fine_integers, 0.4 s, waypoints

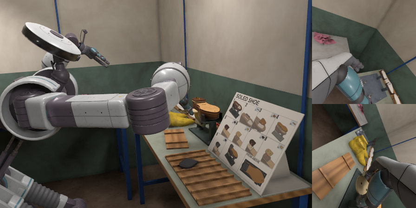R 744 23 177, 48 1 -87, -2 100 0, 34, tips 21 21 153, 21 96 155, 9 56 78. L 358 664 395, 77 -28 -58, -11 -94 31, 119, tips 21 14 152, 30 -130 154, 6 -130 154. Base. Camera 383 -1265 531, 15 96 -23, 98 -17 -6
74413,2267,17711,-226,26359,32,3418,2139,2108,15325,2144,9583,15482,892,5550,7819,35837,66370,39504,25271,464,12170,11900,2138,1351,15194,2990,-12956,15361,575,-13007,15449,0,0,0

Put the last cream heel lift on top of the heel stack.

77105,6633,20462,5650,25703,-1521,1901,2182,3277,15196,2277,8401,15364,893,5552,7809,35854,66352,39548,25264,448,12183,11900,2134,1351,15194,2990,-12956,15361,574,-13006,15449,7,-6,1
